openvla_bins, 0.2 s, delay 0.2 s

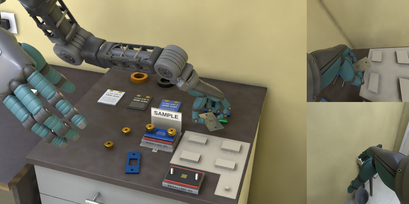R -110 2 573, 69 55 47, 25 43 -87, 96, tips 15 -12 123, 21 106 124, 4 106 125, -13 107 122. L 166 58 1233, 7 91 42, -96 18 -22, 24, tips 17 -20 107, 17 -72 108, 6 -45 63, -10 -43 56. Base. Camera 1547, -1 -85 -53

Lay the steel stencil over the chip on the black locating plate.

128 128 128 128 128 128 255 128 128 128 128 128 128 128 128 128 128 128 128 120 128 106 139 179 132 22 128 128 128 128 128 128 128 128 128 128 128 128 128 128 128
